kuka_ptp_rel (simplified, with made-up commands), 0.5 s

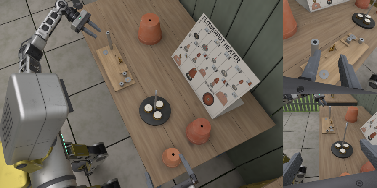R joints 40 52 2 108 -55 90 -50, 381 -213 344, 8 93 -35, 97 1 25, 110. L joints -2 70 26 58 -59 93 -83, 392 559 158, 56 -67 -49, -77 -63 -1, 34. Torso joints 395. Base. Camera 290 -289 1079, 16 41 -90, 91 -42 -3

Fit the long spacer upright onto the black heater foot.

L: PTP_REL {A1 11.94, A2 1.42, A3 -10.15, A4 -12.75, A5 -0.58, A6 1.56, A7 -4.63}
